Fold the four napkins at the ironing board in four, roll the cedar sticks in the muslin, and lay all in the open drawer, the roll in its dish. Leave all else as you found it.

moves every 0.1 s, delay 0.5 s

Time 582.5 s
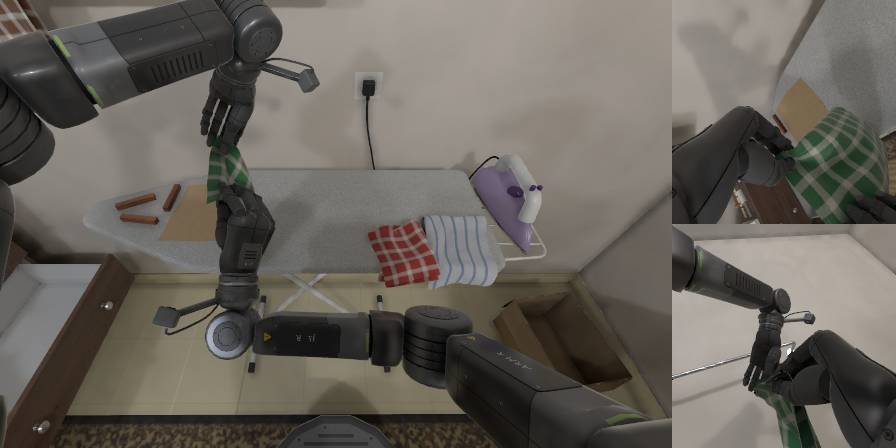C548 R456582344456485589563424519000t516539625i521552626m503548626r487547622l473549609e539611292 L451579370455580460514462409000t515461624i522448626m504446625r488453622l472449609e419534312 E500549

R503501499 L503500499
R504501499 L504500499
hold
hold
hold
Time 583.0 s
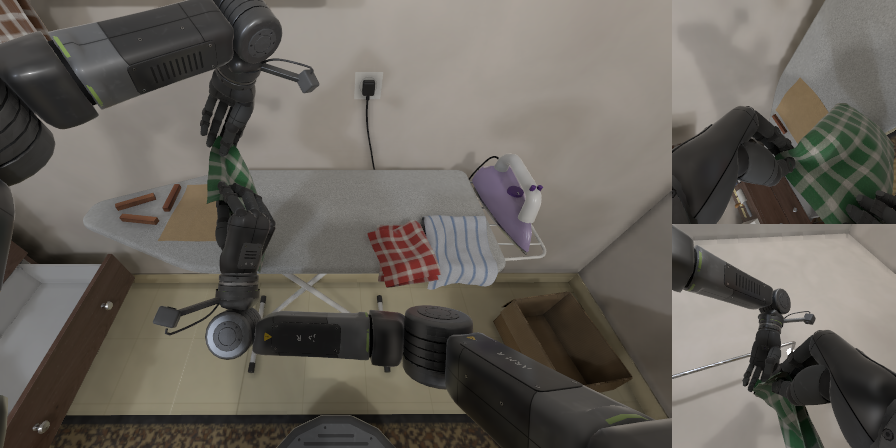C548 R456582344456485589563424519000t516539625i521552626m503548626r487547622l473549609e539611292 L450579370455580460514462409000t515461624i522448626m504446625r488453622l472449609e419534312 E500549

hold
R503503498 L502503498
R505507498 L505507498
R508511499 L508511499
R510513499 L511513499
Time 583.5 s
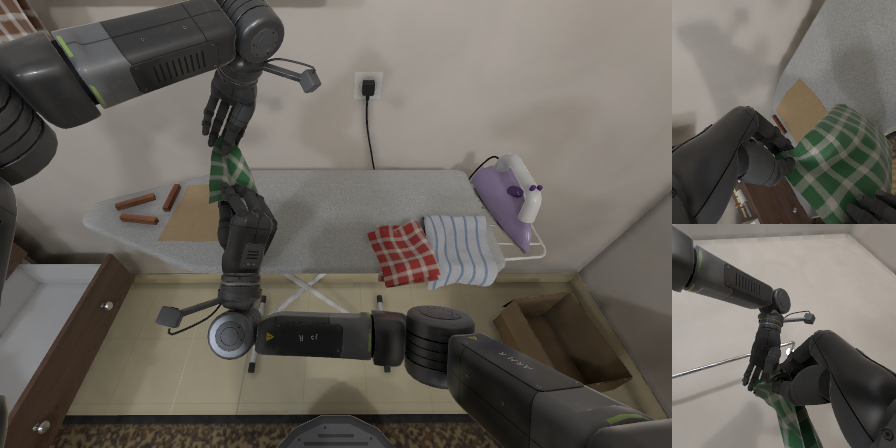C548 R456582344456485589563424519000t516539625i521552626m503548626r487547622l473549609e540611292 L451579370455580460514462409000t515461624i522448626m504446625r488453622l472449609e419534313 E500549

R513514499 L513513499
R516513498 L516512498501500499500
R518511498500500501500 L518511498
R520509499 L519510499500500498500
R521508499 L521508499500500497500
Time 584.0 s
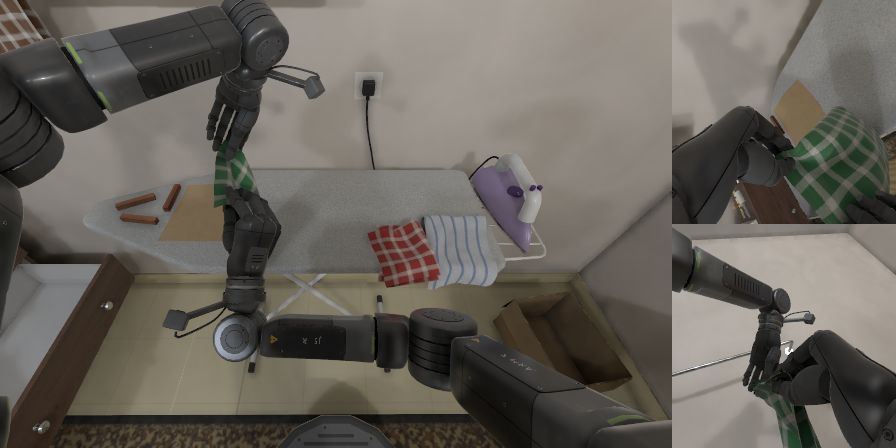C548 R458585344456485589563424519000t516539625i521552626m503548626r487547622l473549609e541612291 L453582370456580459514462409000t515461624i522448626m504446625r488453622l472449609e420535313 E500549

R522508499 L522508499500500497500e513499503
R522509499 L522508498500500498500e514500503
R522508499e520499502 L521508499500500498500
R521509498 L521509499500500497500
R520510499500500499500 L520509499501500496500
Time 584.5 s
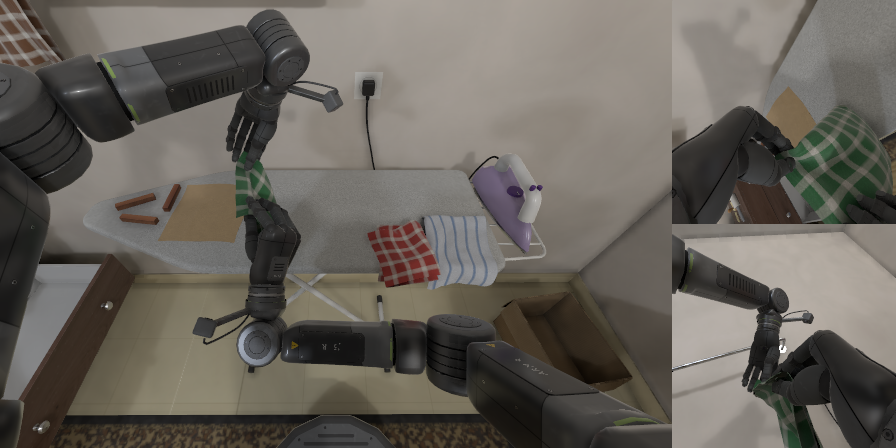C548 R466591344456485589563425519000t516539625i521552626m503548626r487547622l473549609e548614290 L461587370457581460514462409000t515461624i522448626m504446625r488453622l472449609e424539315 E500549

R519512499 L519511498501500496500
R519512499500500499500 L518512498500500496500
R519512498 L518512499500500496500
R519513499500500499500 L518512499500500496500
R519512499 L518511499500500497500
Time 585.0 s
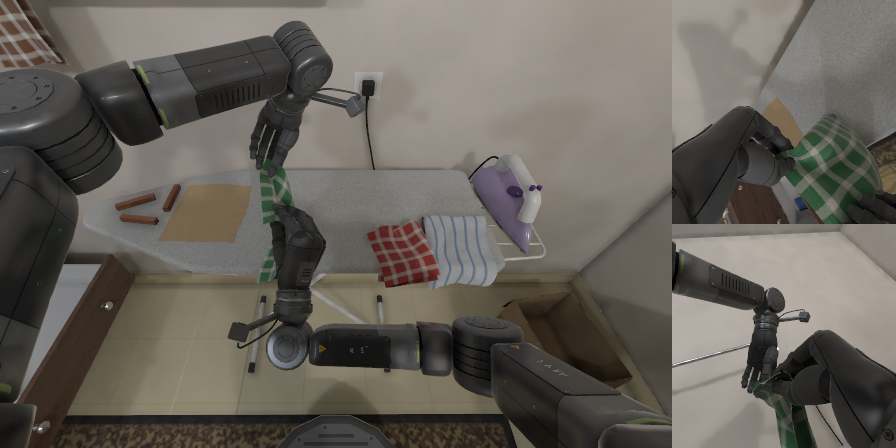C548 R477595344456485589563425519000t516539625i521552626m503548626r487547622l473549609e558615290 L471592370461583460512461409000t515461624i522448626m504446625r488453622l472449609e431541317 E500549

R519510499500501498500 L519510499500500497500
R519508499e518496500 L519508499500500497500
R520507499501500499500 L519507498500500497500
R520506499 L520506498
R520506499 L520505499501500498500
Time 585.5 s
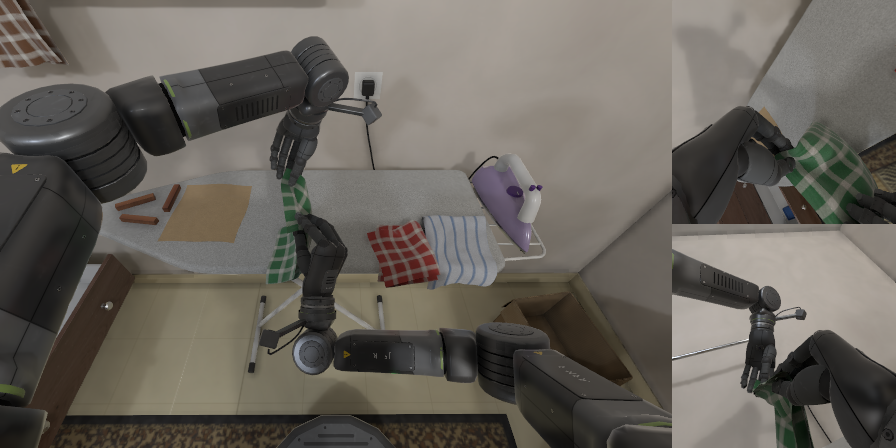C548 R486601344456487589561423519000t516539625i521552626m503548626r487547622l473549609e567616288 L481597370467585460509460409000t515461624i522448626m504446625r488453622l472449609e435544318 E500549

R520505499 L521504499
R521504499500500499500 L520504499500500498500
R521504499 L521504499
R521504499 L520504499500500498500e519497499
R519503499e517493498 L520503498e518497499
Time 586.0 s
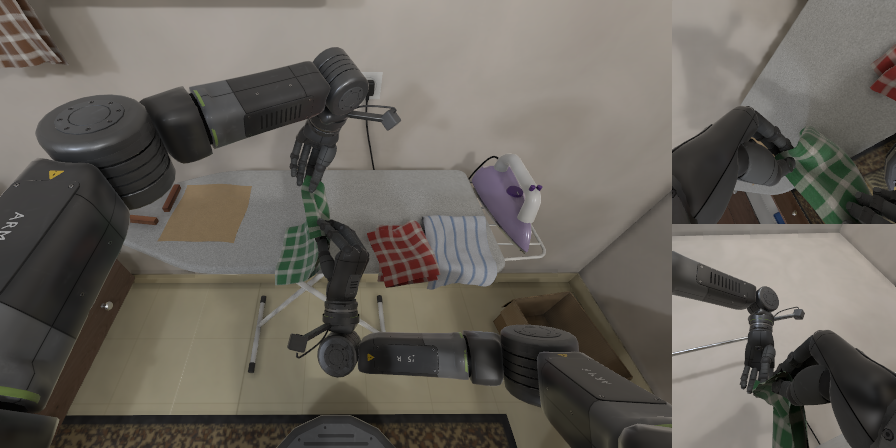C548 R496604344456487589560422519000t516539625i521552626m503548626r487547622l473549609e576615287 L491601369470586459507460409000t515461624i522448626m504446625r488453622l472449609e442547319 E500549

R518502498e516492499 L517502498
R513501499 L513501499501500499500
R510502499 L509502499
L505500499
hold
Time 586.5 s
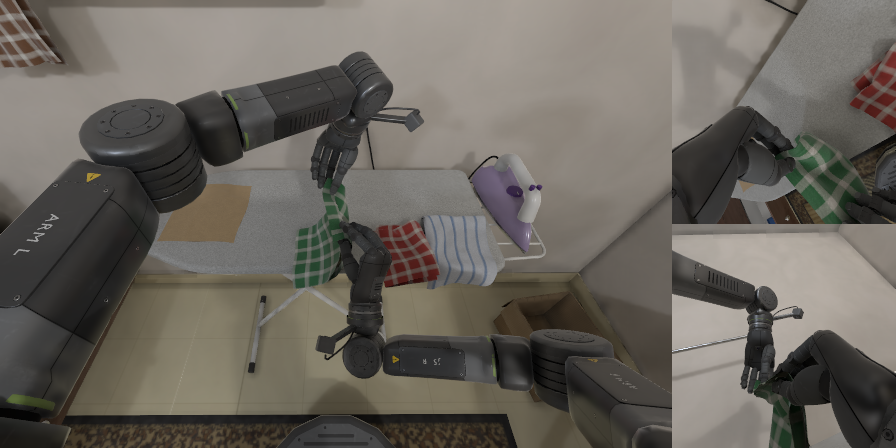C548 R507606344455487589559422519000t516539625i521552626m503548626r487547622l473549609e586613284 L501602370473587459506459409000t515461624i522448626m504446625r488453622l472449609e451548319 E500549

R499501499
R499501499500500499500
hold
hold
hold
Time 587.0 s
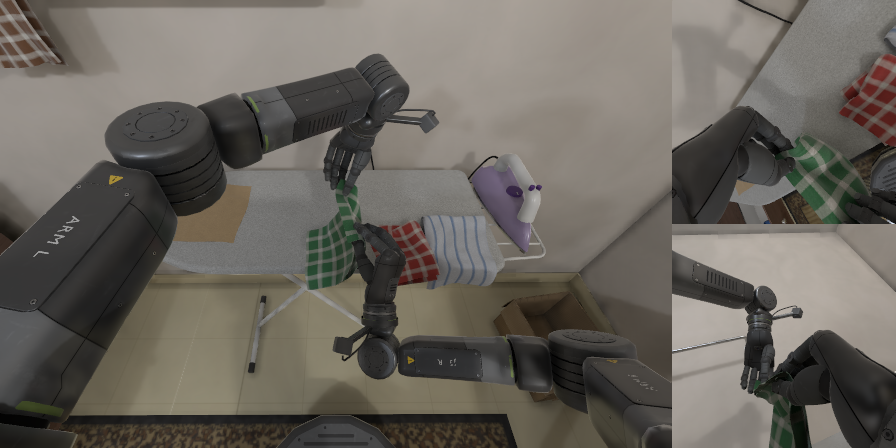C548 R512607343455487589560422519000t516539625i521552626m503548626r487547622l473549609e591611283 L507603370474588460506460408000t515461624i522448626m504446625r488453622l472449609e457549319 E500549

L498501499
R498501499 L497501499
R497501499 L497501499
hold
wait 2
R501503499 L501503499500500499500
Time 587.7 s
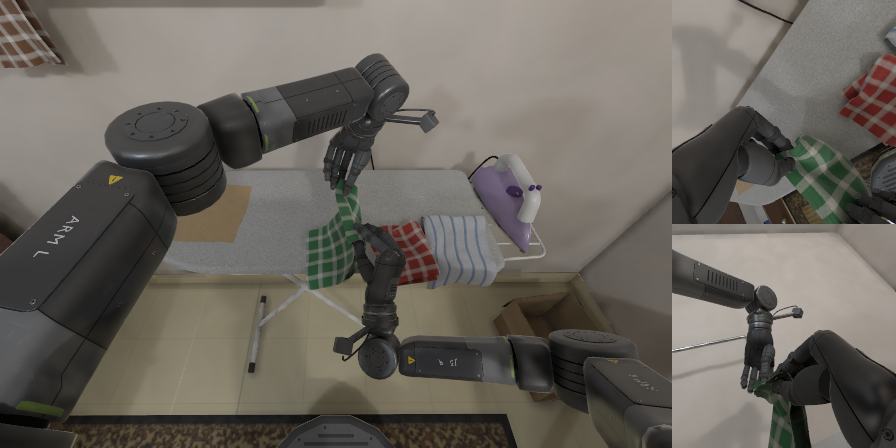C548 R512607343455488589559421519000t516539625i521552626m503548626r487547622l473549609e591611283 L507603370474588460506460408000t515461624i522448626m504446625r488453622l472449609e457549319 E500549

R504507500500500499500 L504506499
R506511500500500498500 L508511499499500499500
R506513500500500497500 L509513499499500499500
R505516499500501496500 L509516499500500498500
R504518499500501495500 L506518500501500497500
R500519499500500494500 L502519500500500497500
